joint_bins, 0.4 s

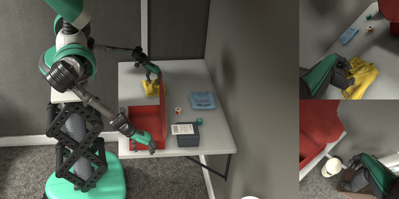R joints 22 123 -70 130 8 -11 98, 286 -458 159, 0 0 -100, 100 -10 0, 50, tips 15 14 125, 21 79 125, 4 79 125, -13 80 121, -28 82 109. L joints 10 40 -25 105 34 -57 10, 467 204 61, -1 0 -100, -94 35 1, 28, tips 15 -25 124, 21 -69 125, 4 -69 125, -12 -69 122, -27 -71 109. Torso joints 342. Base. Camera 87 -1654 1381, 15 78 -61, 98 -19 0

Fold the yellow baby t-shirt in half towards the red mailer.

128 128 128 128 128 128 128 134 128 128 128 128 128 128 128 128 128 128 128 128 128 128 128 128 128 128 126 129 131 127 59 128 124 128 128 133 128 128 132 128 128 132 128 128 132 128 128 128 128 128
